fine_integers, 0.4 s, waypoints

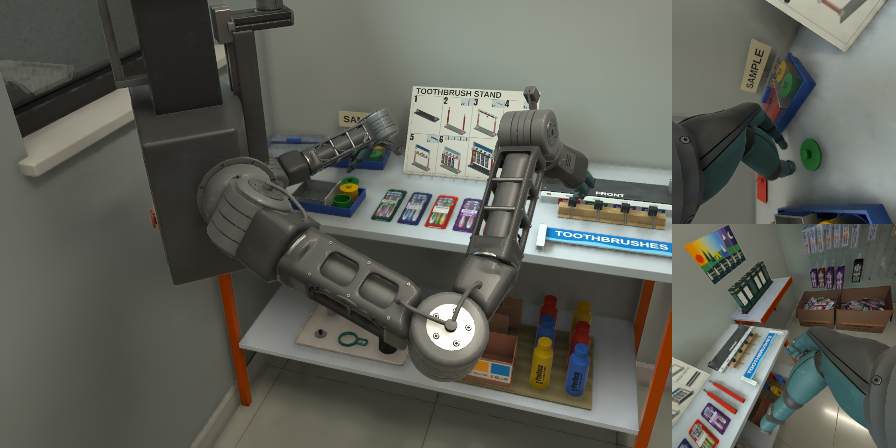R 606 -186 342, 18 74 -65, 86 -44 -27, 96, tips 15 -12 123, 21 106 124, 4 106 125, -13 107 122. L 491 573 58, -52 24 -82, -41 -91 0, 11, tips 15 -28 125, 15 -65 125, 6 -44 74, -10 -40 66. Base. Camera -86 -1053 871, 26 82 -51, 94 -33 -6
60630,-18576,34158,-21124,-11176,-7338,9600,1495,-1203,12307,2111,10564,12424,395,10632,12533,-1254,10667,12163,49100,57270,5805,-28130,6084,8840,1118,1485,-2841,12453,1499,-6539,12546,632,-4379,7397,-1007,-4046,6625,0,0,0

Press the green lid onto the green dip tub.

60610,-18545,34131,-21123,-11182,-7335,9600,1492,-1200,12307,2112,10562,12425,393,10631,12533,-1256,10666,12164,49133,57288,5149,-28094,6131,8791,1290,1484,-2641,12453,1473,-6553,12547,624,-4346,7428,-1005,-4049,6570,-30,-39,-2
